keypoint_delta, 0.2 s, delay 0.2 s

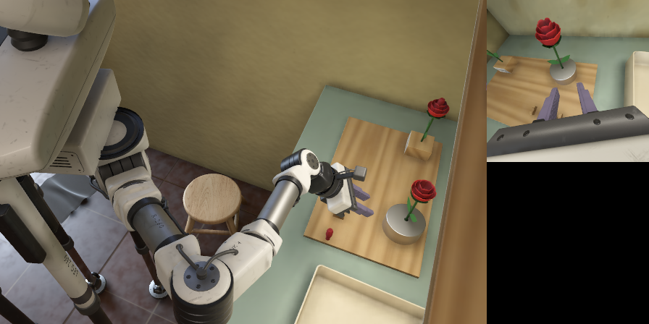R 292 841 547, 76 65 1, 1 0 -100, 35. Base. Camera 998, 0 78 63, 100 0 0

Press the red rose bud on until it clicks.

R442550492498502497497502497 B500500500
